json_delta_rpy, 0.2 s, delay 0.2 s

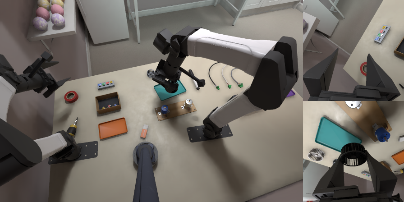R 264 -157 105, 10 21 -97, -88 47 1, 59. L 361 303 175, 70 -31 -64, -70 -44 -56, 75. Camera -94 -10 628, 49 -7 -87, -15 -99 0

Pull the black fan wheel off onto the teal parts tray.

{"right": {"position": {"x": 14.9, "y": -6.4, "z": -21.3}, "rotation": {"roll": 0.1, "pitch": -0.1, "yaw": 0.9}, "grip": 0.65}}
